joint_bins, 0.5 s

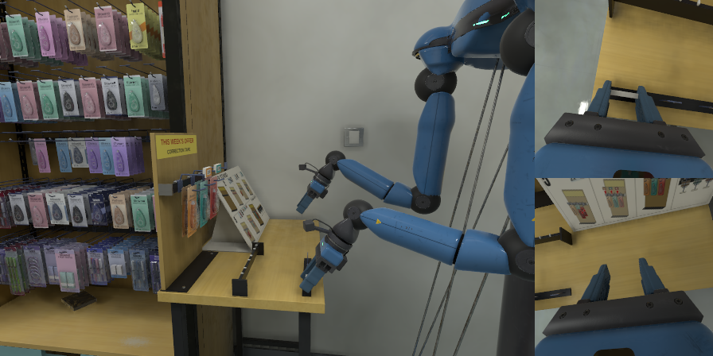R joints 22 -4 122 12 -85 161, 495 -332 128, 57 -1 -82, 0 -100 1, 52. L joints -32 -8 108 -18 -70 -147, 467 55 28, 57 0 -82, -1 -100 0, 44. Torso joints 693. Base. Camera 456 785 410, 15 -98 -14, -99 -15 -2

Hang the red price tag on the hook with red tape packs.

128 128 128 128 128 128 141 128 129 141 129 114 123 91 128 128 128 128
